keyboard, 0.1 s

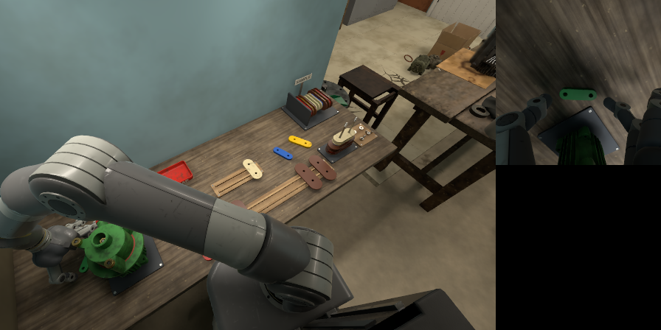R -555 802 192, 0 100 1, 4 -1 100, 94, tips 0 -60 176, 30 124 158, 0 57 178, -30 123 159. Base. Head -23 55. Camera 853, 0 82 58, 100 0 0

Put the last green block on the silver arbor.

> d1 f8 x1
